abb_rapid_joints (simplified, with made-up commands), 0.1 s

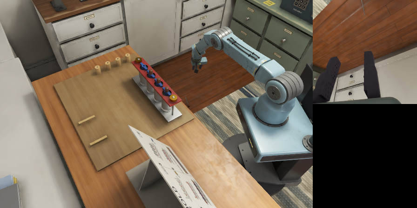R joints 64 85 -11 59 6 32 0, 293 -625 510, 1 -18 -98, 100 9 0, 40. Torso joints 420. Camera 640 693 1703, -4 -64 -76, -100 7 -2
MoveAbsJ [63.8,84.6,-10.5,58.9,6.5,31.8,0.4], v10, fine, tool0;
g_MoveTo 39.7;
Set_torso [420.0];

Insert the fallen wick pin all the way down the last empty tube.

MoveAbsJ [63.7,83.3,-10.6,60.1,6.4,32.0,0.2], v150, fine, tool0;
Set_torso [391.7];
